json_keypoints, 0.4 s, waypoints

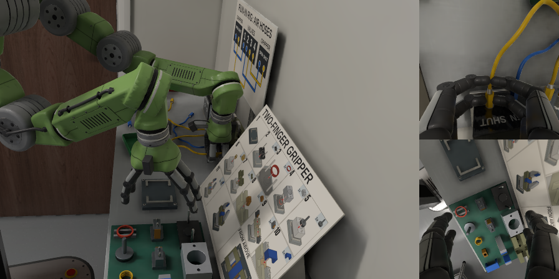R 353 -379 138, 15 4 -99, 85 -52 11, 126, tips 18 -74 147, 18 74 147, -18 74 147, -18 -74 147. L 590 -91 29, 4 17 -99, 16 97 17, 0, tips 18 9 129, 18 -5 129, -18 -10 128, -18 12 129. Base. Camera 185 -992 642, 34 80 -49, 94 -34 10
{"right": {"points": [335.2, -383.3, 257.0, 291.3, -340.9, 130.5, 415.2, -416.6, 146.5], "thumb": [18.4, -73.8, 146.7], "index": [18.4, 73.6, 146.7], "middle": [-18.4, 73.6, 146.7], "ring": [-18.4, -73.6, 146.7]}, "left": {"points": [585.9, -111.1, 147.2, 591.8, -81.4, 30.7, 588.6, -100.8, 27.3], "thumb": [17.8, 8.7, 129.3], "index": [18.4, -5.4, 128.9], "middle": [-18.4, -10.5, 127.9], "ring": [-18.4, 12.5, 129.1]}, "base": [0.0, 0.0, 0.000]}

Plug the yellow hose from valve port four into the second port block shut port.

{"right": {"points": [339.6, -384.5, 255.1, 295.1, -342.0, 128.9, 419.1, -417.7, 144.1]}, "left": {"points": [585.7, -110.6, 149.4, 592.0, -80.9, 32.8, 588.7, -100.3, 29.4], "thumb": [18.8, -8.5, 116.2], "index": [18.4, 20.5, 107.9], "middle": [-18.4, 14.4, 109.3], "ring": [-18.4, -14.5, 109.1]}, "base": [0.5, -0.2, 0.000]}
